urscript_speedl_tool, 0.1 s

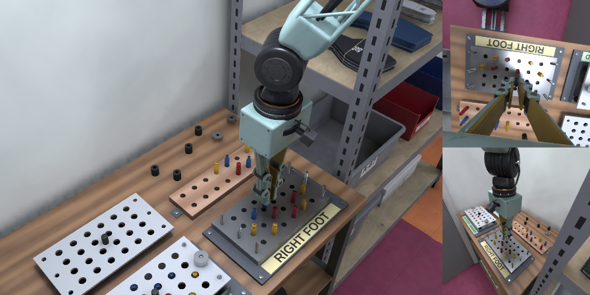R 110 753 678, 0 100 0, -71 0 -70, 10. Base. Camera 1688, 1 68 74, 100 -1 0

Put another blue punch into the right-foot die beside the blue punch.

speedl(in_tool([0.000, 0.000, 0.025, 0.00, 0.00, 0.00]), a=5)
rq_move(243)
set_base([0.000, 0.000, 0.00])
